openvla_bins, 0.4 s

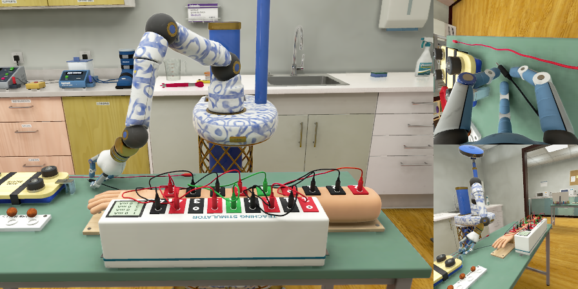R -398 116 1113, -64 56 53, 64 77 -3, 22, tips 0 -20 147, 17 7 146, -17 7 146. Base. Camera 1297, -2 -94 -34

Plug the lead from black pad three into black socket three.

128 128 128 128 128 128 0 128 130 128 120 123 123 136 123 122 128 128 128
